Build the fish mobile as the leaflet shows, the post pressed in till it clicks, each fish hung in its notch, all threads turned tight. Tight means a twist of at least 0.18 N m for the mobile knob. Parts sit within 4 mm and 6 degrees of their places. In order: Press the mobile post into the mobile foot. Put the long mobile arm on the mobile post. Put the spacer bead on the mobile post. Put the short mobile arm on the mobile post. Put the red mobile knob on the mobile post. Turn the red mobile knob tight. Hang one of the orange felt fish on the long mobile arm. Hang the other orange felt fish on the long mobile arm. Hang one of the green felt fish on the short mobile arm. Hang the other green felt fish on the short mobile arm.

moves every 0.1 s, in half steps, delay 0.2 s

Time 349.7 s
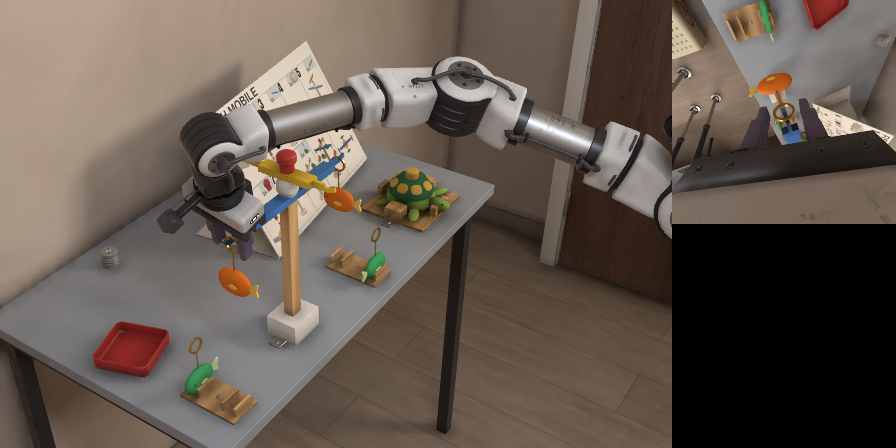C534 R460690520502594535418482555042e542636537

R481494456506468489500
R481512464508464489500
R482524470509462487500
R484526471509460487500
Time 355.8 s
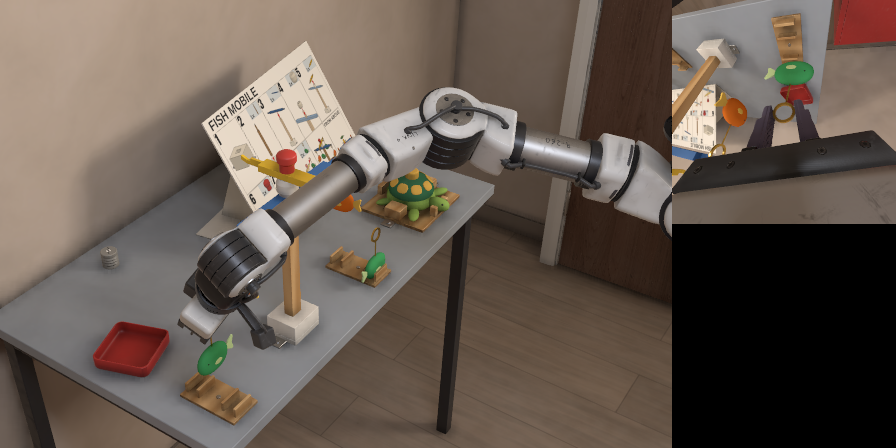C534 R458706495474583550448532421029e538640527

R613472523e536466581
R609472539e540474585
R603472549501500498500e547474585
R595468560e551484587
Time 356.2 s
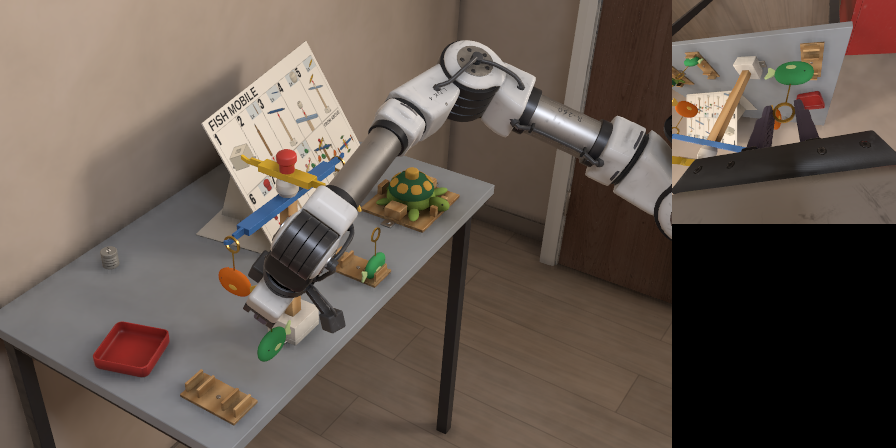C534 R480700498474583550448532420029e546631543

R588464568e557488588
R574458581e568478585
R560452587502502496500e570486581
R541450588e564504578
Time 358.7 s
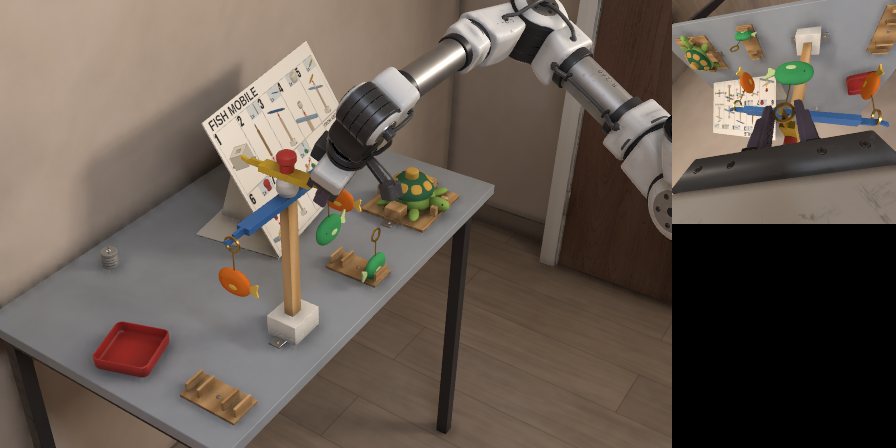C534 R494681540476584549448532420029e573627576

R500504500
hold
hold
hold
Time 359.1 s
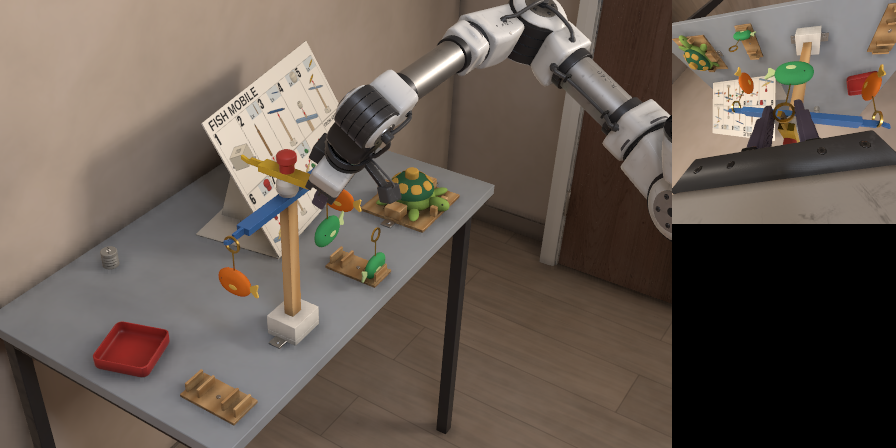C534 R494682540475583549448532420029e573627576

hold
R500502500500500500513
hold
hold
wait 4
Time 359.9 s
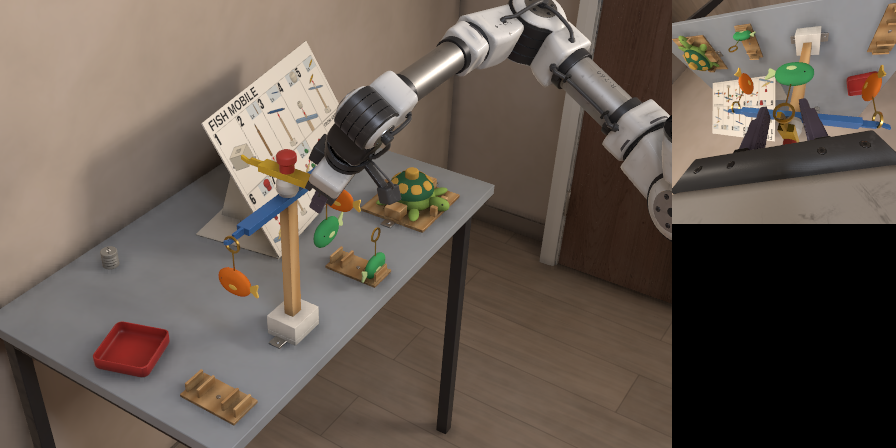C534 R494682540475583549448532420042e572628576

hold
R507478488
R519458474500500500510
R545450468494498499500
R572464476486498497500
R592496502475498496500
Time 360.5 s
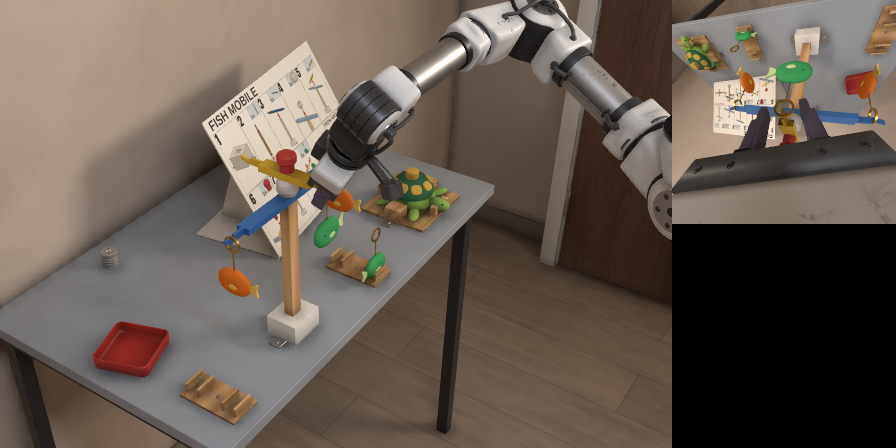C534 R497677537475584549449532420042e574624575

R598530528465498493500e592554582
R589552553460498490500
R576562566457498491500
R561566576457498491500
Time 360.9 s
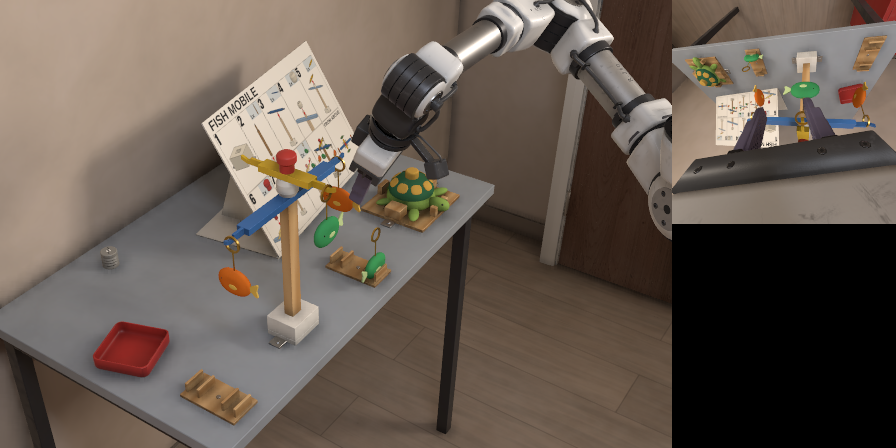C534 R514677538478592532451518415052e591632589

R547568580457498491500
R533568586459498491500
R520568588459498491500
R509568589459498491500
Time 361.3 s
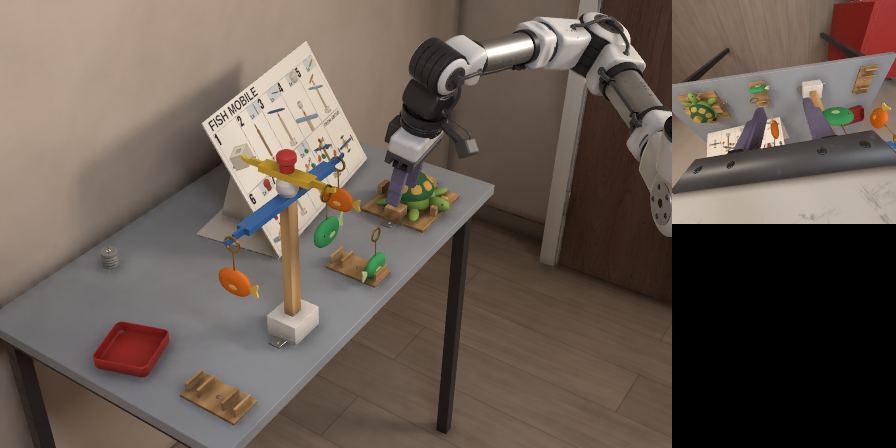C534 R526690553484599504453496412052e613652600

R498570588459498491500
R488570585459496491500
R480570583461496492500
R472566576464498492500
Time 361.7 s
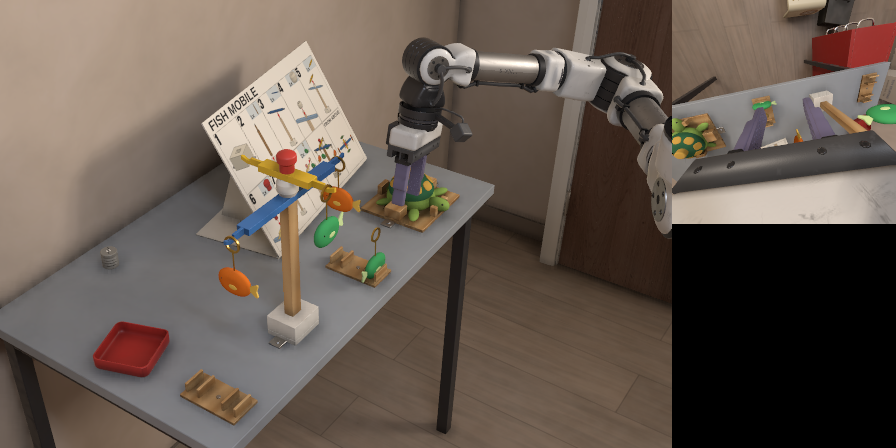C534 R527704571490596475454473416052e620670602

R469562570465498493500
R468554555473498495500
R470548543484500496500
R476534528492500498500
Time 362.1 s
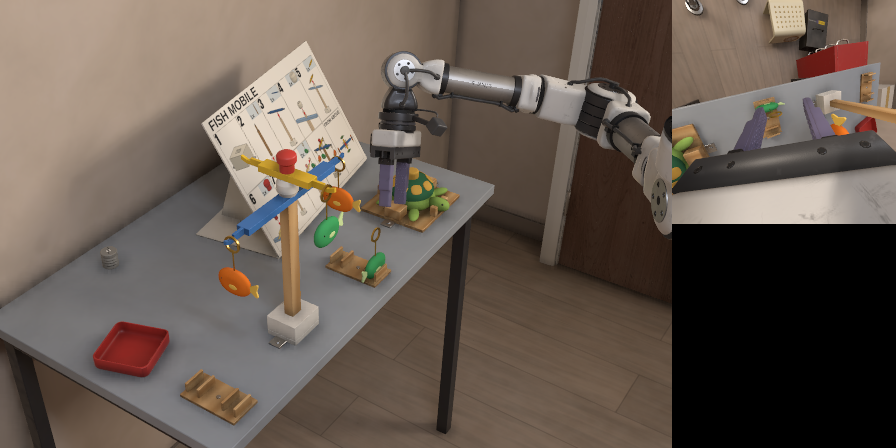C534 R521717586496587450453454424052e612679600

R483524518
R490514510
hold
R497500501
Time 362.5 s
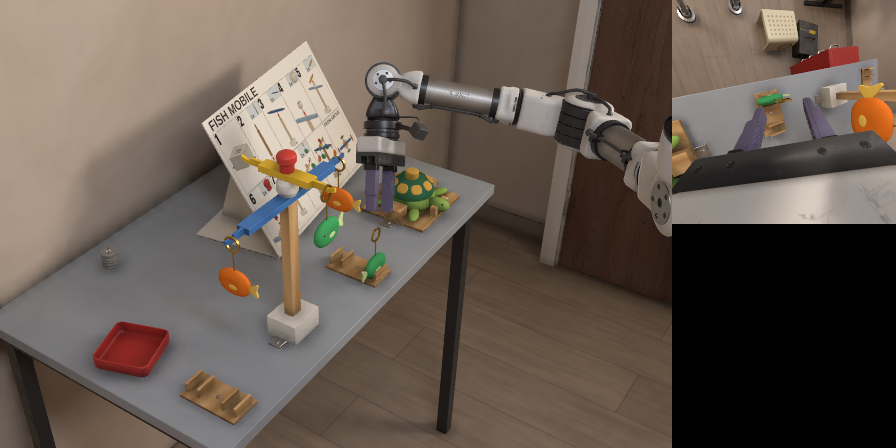C534 R517724591498583445453451427052e606681598

hold
hold
hold
R499512490
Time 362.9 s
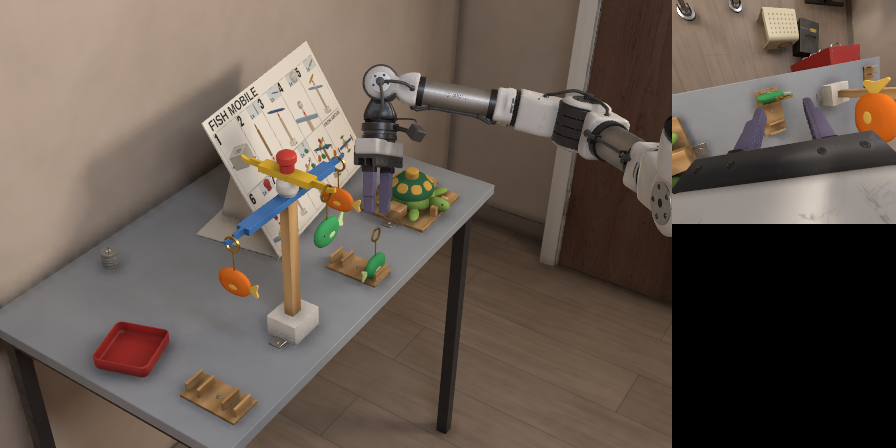C534 R517724591497584446453451427052e606681598

R496526482
R496534478
R498532478
R499528481
R500524484
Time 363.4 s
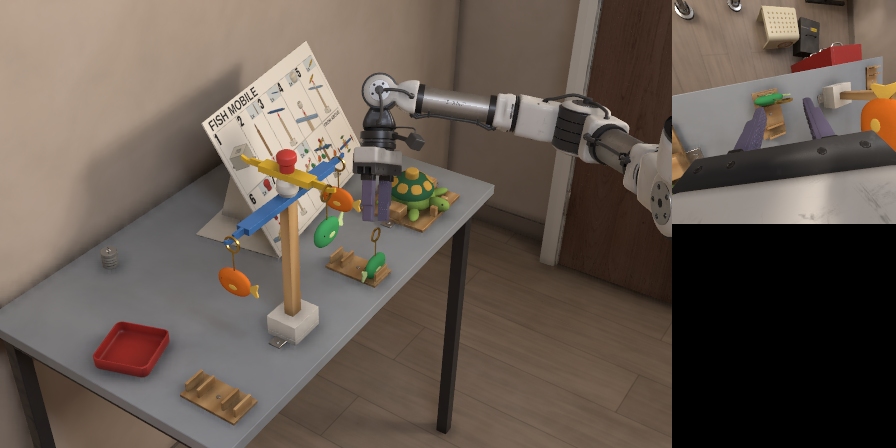C534 R516729588497584446453451427052e606685598

R499518490
R499514493
R500506496
hold
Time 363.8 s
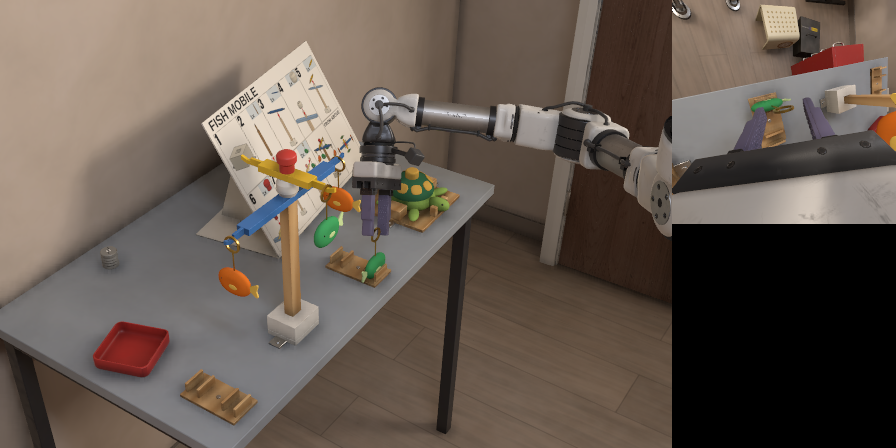C534 R516734585497584446453451427052e607687597

R500500500
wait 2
R501500498500500500473
hold
R500500500
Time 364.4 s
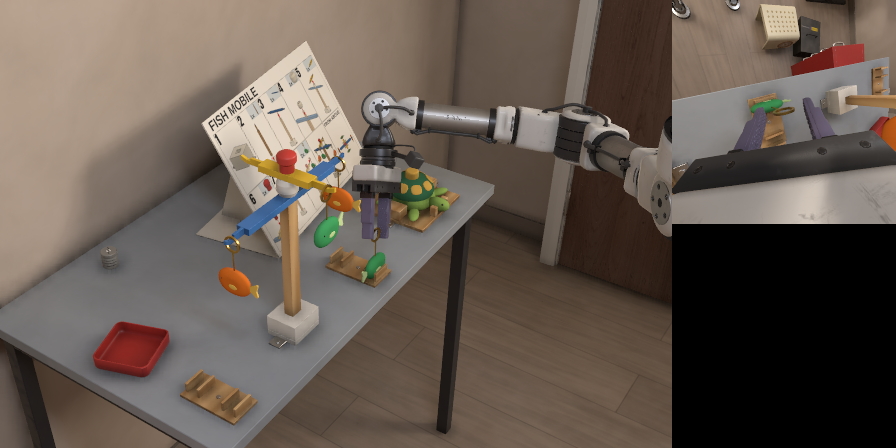C534 R516734585497584446453451427052e607687597

hold
hold
hold
hold
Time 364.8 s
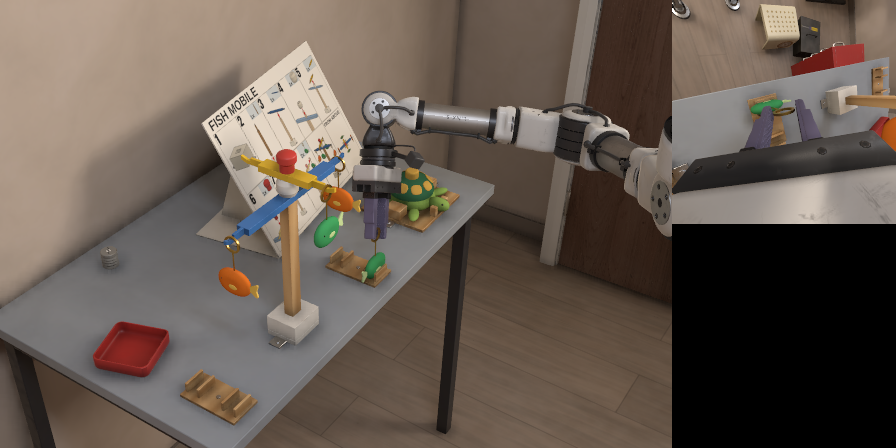C534 R516734585497584446453451427028e607687597

R500500500500500500496
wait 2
R500476500
R496450503
R480430516500506500500
R460430531500516500500
R452446538500526500500
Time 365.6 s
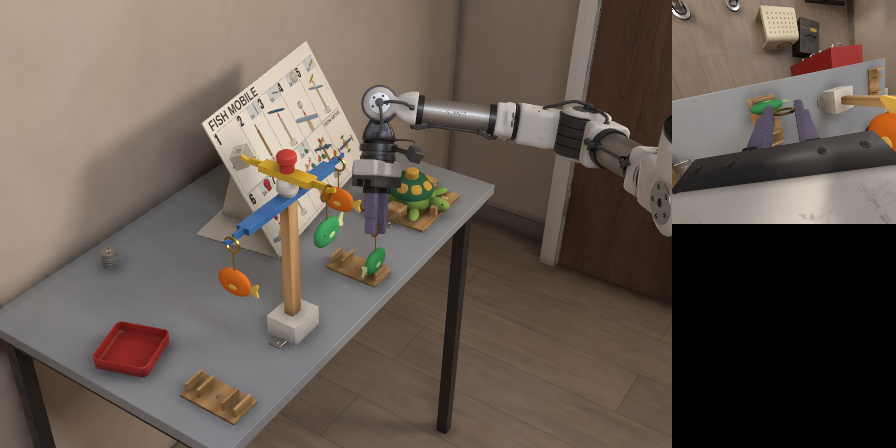C534 R515728585497584446453451427028e605683598

R453468536500536500500
R457482533500540500500
R458484532502542501500
R459484530502542501500
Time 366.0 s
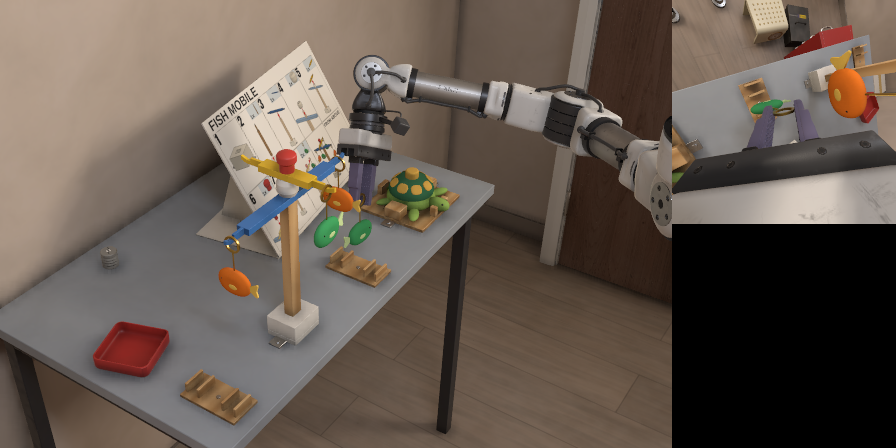C534 R506719592487584447439451438028e601678598

R460484528501542503500
R460484528499542502500
R460482528500542500500
R459480525500542500500
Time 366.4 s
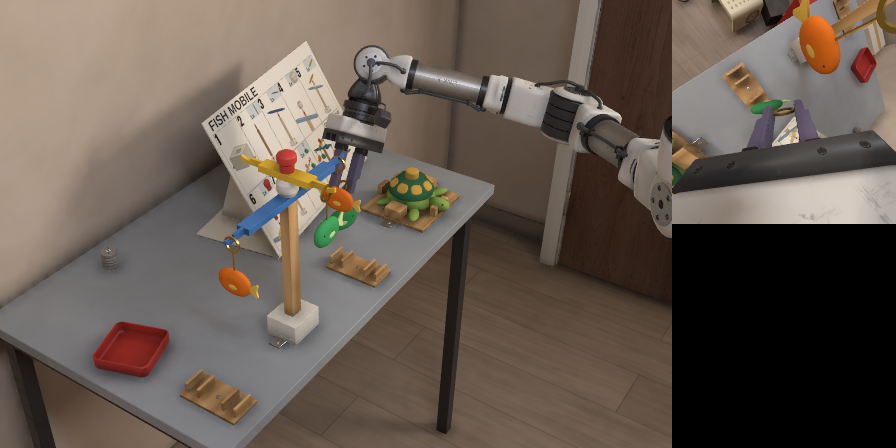C534 R498715598472584454424451457028e601676598

R460478524502540501500
R462476520501540503500
R461474517500540500500
R463470514500542500500
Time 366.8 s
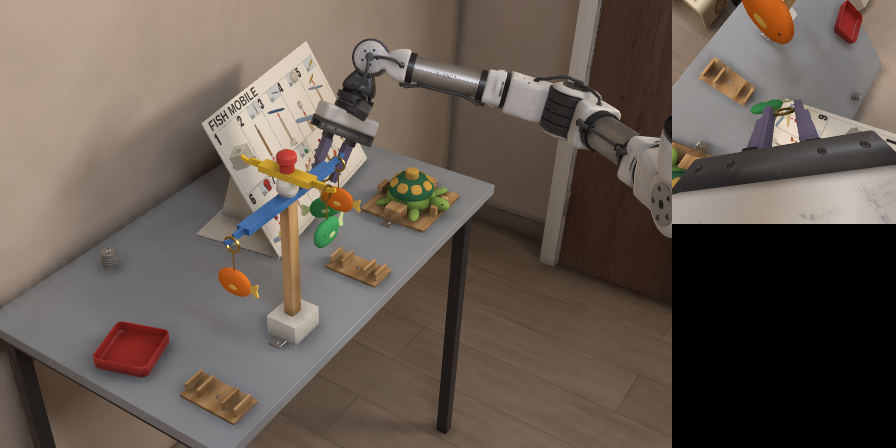C534 R490711603460584464415452480028e600673598

R463468509500542500500
R466466504501542503500
R469466499501540503500
R472464496500540500500
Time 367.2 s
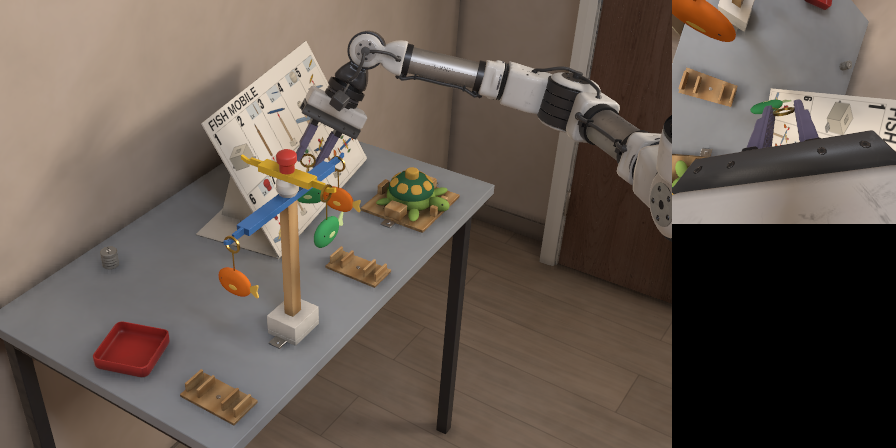C534 R482706606452584477413451506028e598669598

R475462491500540500500
R475462487500542500500
R476464485500542500500
R478466481500542500500
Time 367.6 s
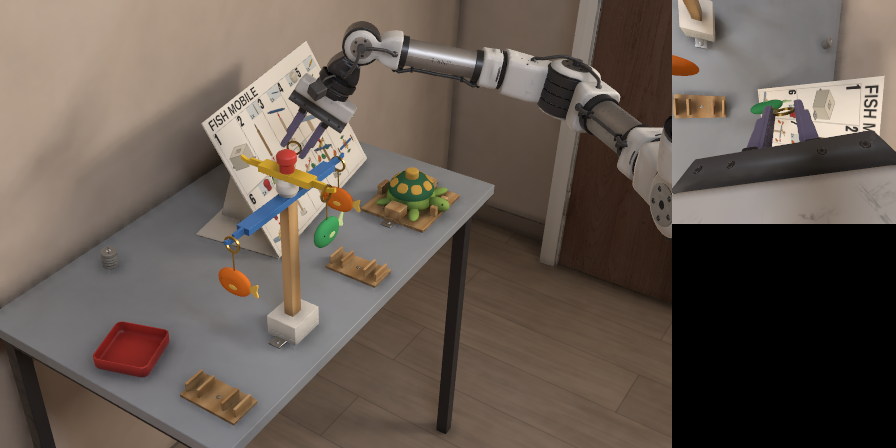C534 R477698604447584491418451529028e597662598

R479468480500540500500
R482468479500540500500
R482466479500542500500
R481468476500542500500
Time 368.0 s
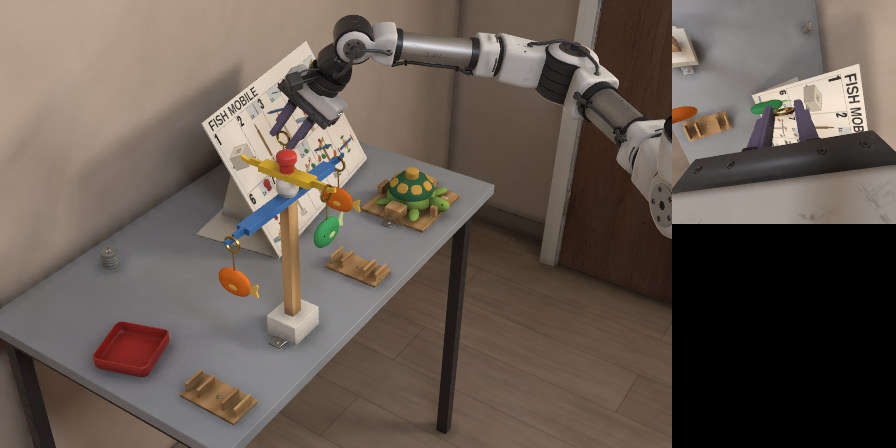C534 R472691601446584507430451551028e594653596

R482470474502542501500
R480472473502540501500
R482474474500540500500
R480474473500542500500
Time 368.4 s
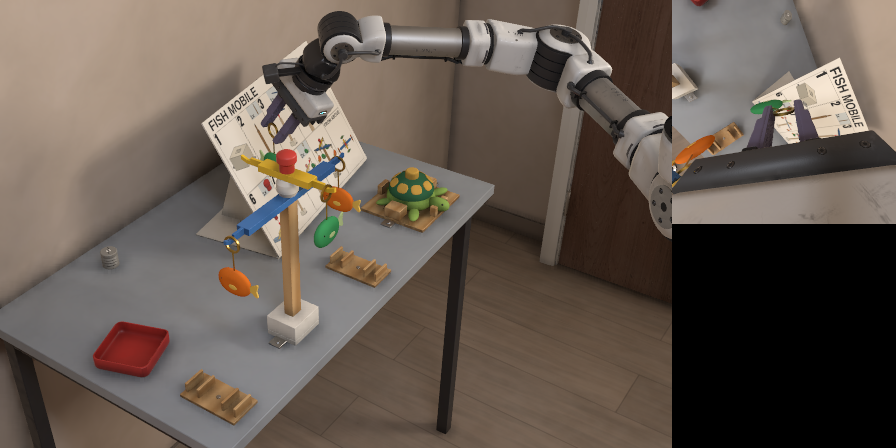C534 R469685596450584523448450569028e587645592

R481476472500542500500
R480476471500542500500
R480478471500540500500
R480480471500540500500
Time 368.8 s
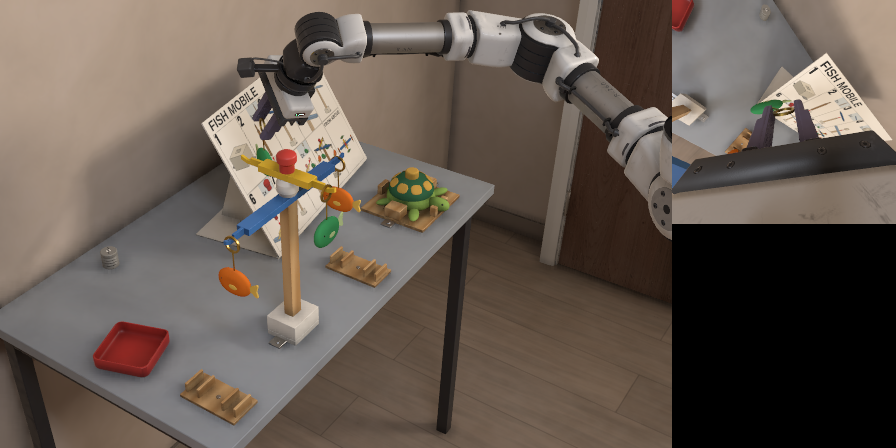C534 R465680591459584536470450581028e577639585

R480482469502542501500
R479482468502542501500
R477486467500540500500
R477488467500540500500
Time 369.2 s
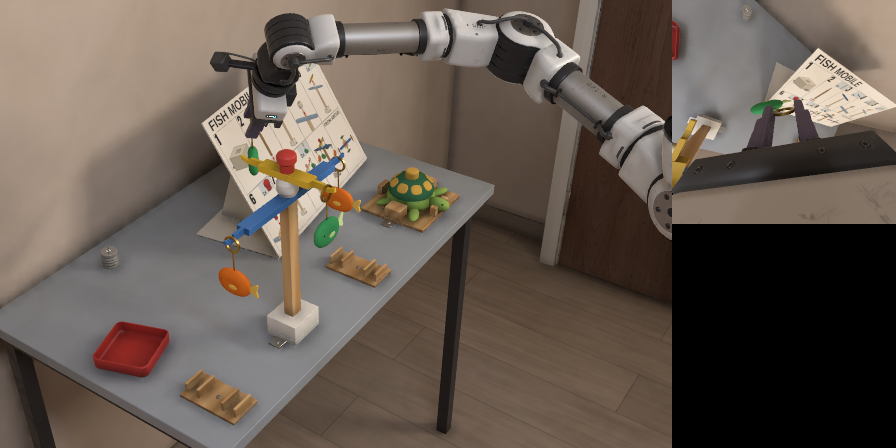C534 R461676585471583547494450586028e565636574

R478490465500542500500
R479494463500542500500
R480498462500540500500
R484504462502538501500
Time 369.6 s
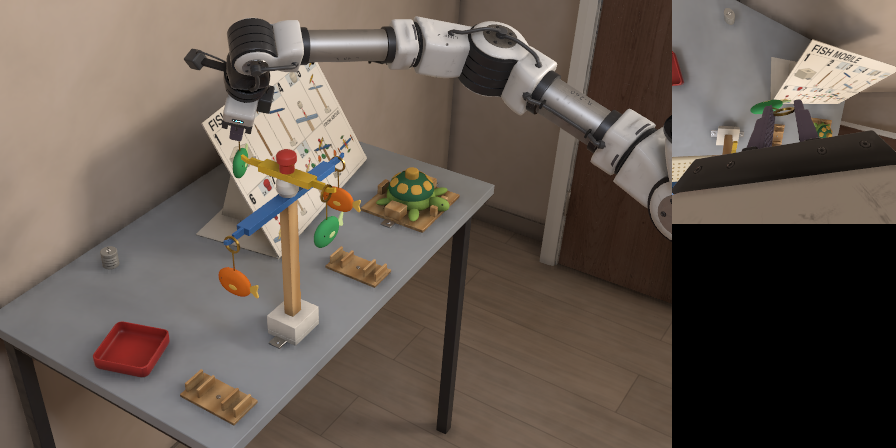C534 R456673578485583553519450584028e553636560

R491510461502536501500
R503518461500530500500
R512522461500524500500
R518520471500514500500
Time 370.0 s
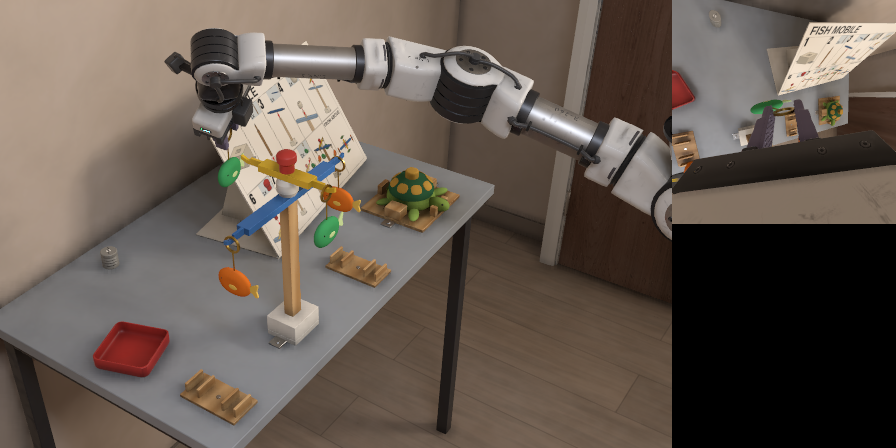C534 R454675570499583556541450576028e544640545

R519516481500508500500
R515508490
hold
R501502498
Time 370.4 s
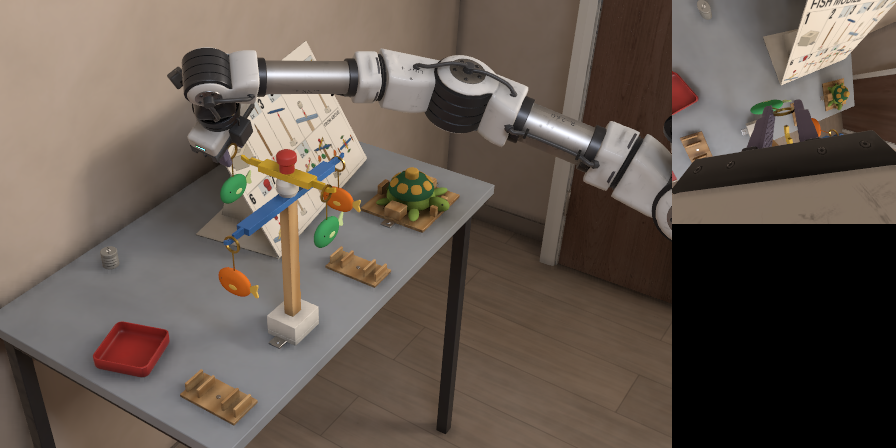C534 R457678565504583556548450572028e544640547

R500502500
hold
hold
R507498495
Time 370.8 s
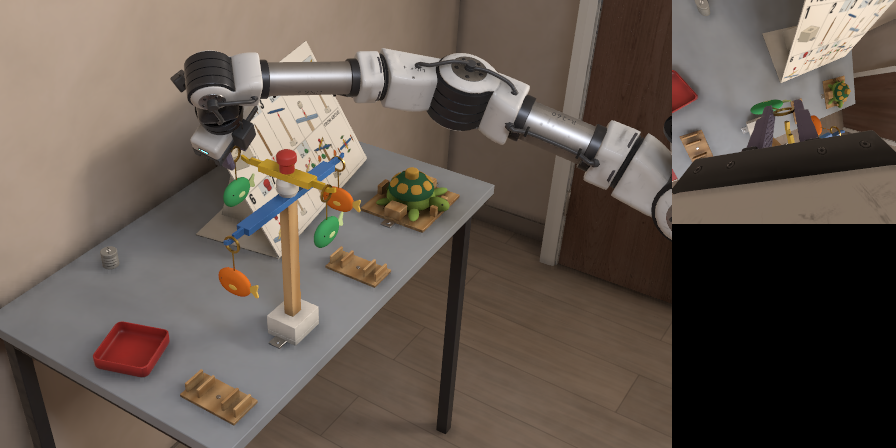C534 R458679564504583555548450572028e544640547

R515500490
R520500488
R520502488501502498500
R517502489
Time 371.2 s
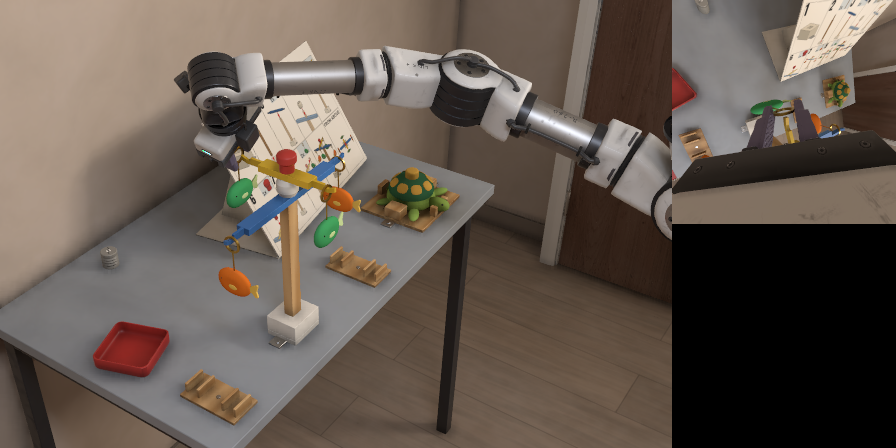C534 R460679563504583556548450572028e546639550

R516506488
R512508491
R510510494
R505508496
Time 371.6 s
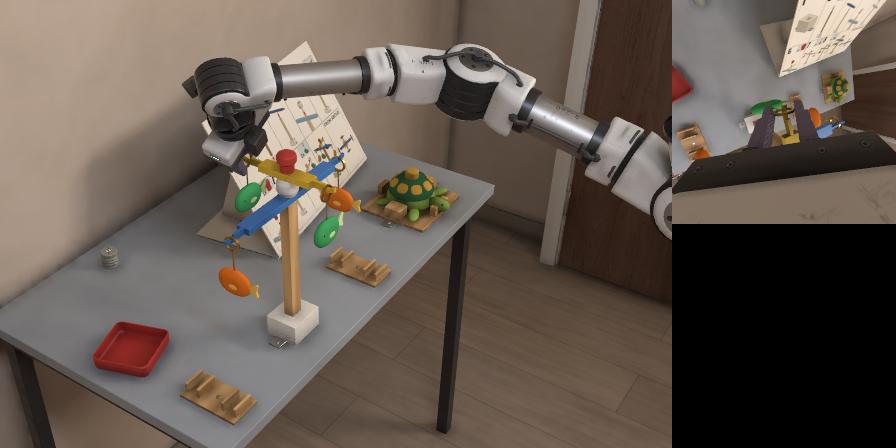C534 R463680561505583556548449571028e548639553

R504508497
hold
R500504500
hold
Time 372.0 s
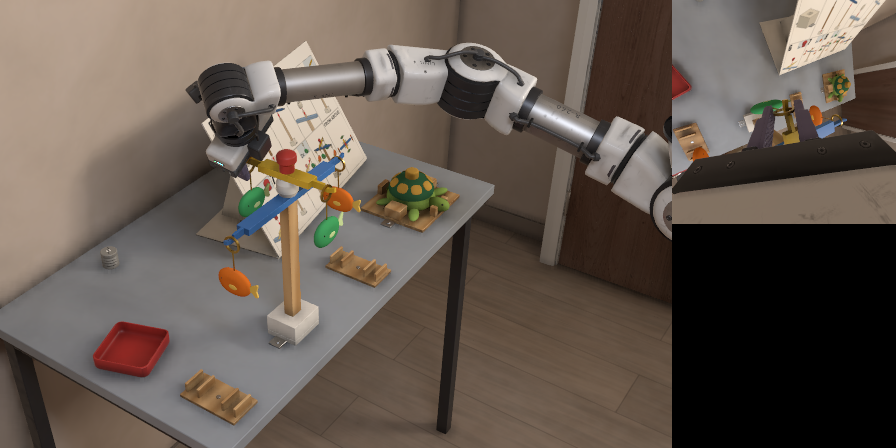C534 R464681560505583556548449571028e548639554

hold
hold
R500500500500500500514
hold
hold
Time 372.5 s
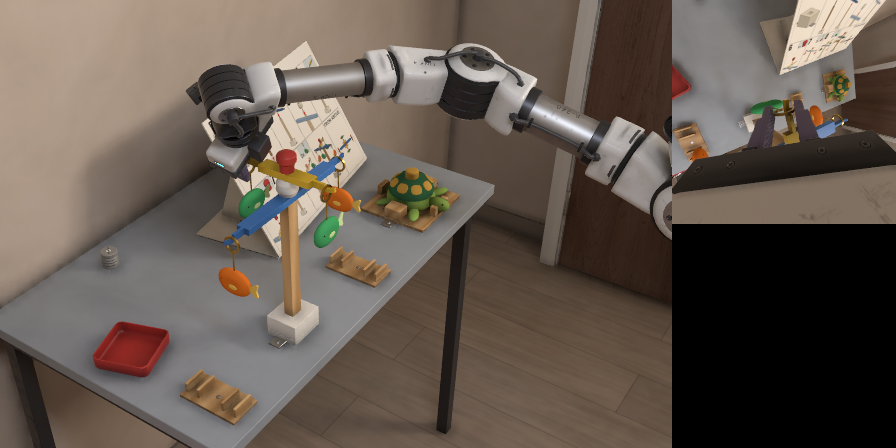C534 R464681560505583556548449571028e548639554

hold
hold
hold
R499482488
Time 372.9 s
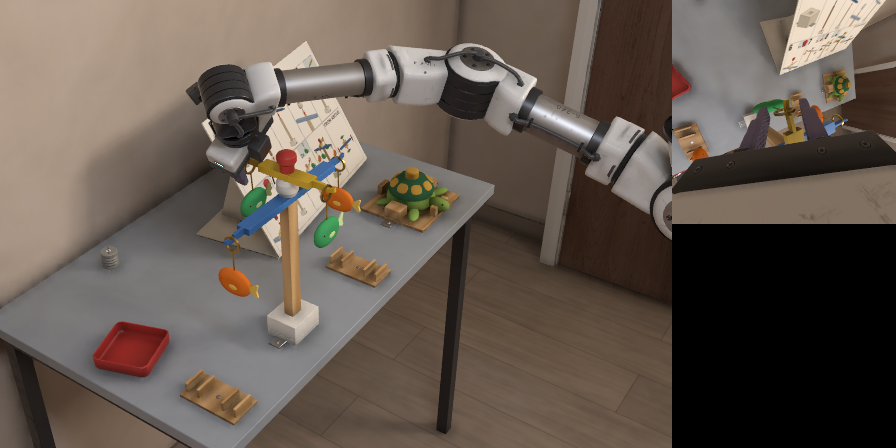C534 R464681560505583556548449571042e548639554

R497460476500500500528
R498434465
R504420468
R515408485
